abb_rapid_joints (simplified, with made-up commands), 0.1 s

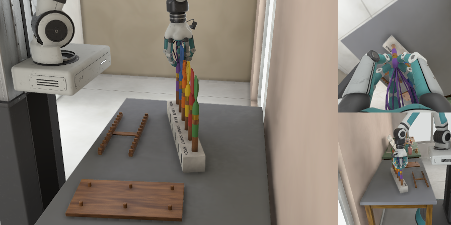R joints -39 13 121 -2 44 119, 410 272 222, 4 0 -100, 20 -98 1, 24, tips 0 -23 146, 21 -5 146, 11 12 146, -17 13 146, -18 -4 146. Torso joints 663. Base. Camera 723 -1165 669, -22 89 -41, 97 24 0
MoveAbsJ [-38.6,12.5,121.4,-2.2,44.2,118.8], v10, fine, tool0;
g_MoveTo 24.4;
Set_thumb [0.0,-22.7,146.0];
Set_index [20.7,-5.0,146.2];
Set_middle [11.0,12.4,145.9];
Set_ring [-16.8,13.1,145.8];
Set_little [-17.8,-4.3,146.3];
Set_torso [663.0];
Set_base [0.0,0.0,0.0];

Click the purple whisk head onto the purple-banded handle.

MoveAbsJ [-38.5,12.6,121.5,-2.3,44.1,118.8], v20, fine, tool0;
g_MoveTo 68.8;
Set_thumb [0.0,-42.7,147.0];
Set_index [42.2,-11.5,147.1];
Set_middle [24.0,36.4,146.9];
Set_ring [-27.8,35.1,146.8];
Set_little [-41.8,-11.3,147.3];
Set_base [-0.1,-0.2,0.0];
